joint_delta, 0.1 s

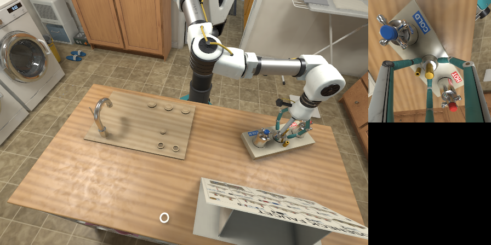R joints 70 25 -78 84 70 -89 -41, 652 -90 57, 3 2 -100, -13 99 2, 49, tips 0 -31 199, 27 16 199, -27 15 199. Torso joints 428. Base. Camera 756 -696 698, -47 35 -81, 55 84 5

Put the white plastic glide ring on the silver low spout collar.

R529507507518525473510506t500497500i502502500m497502500 B500500500
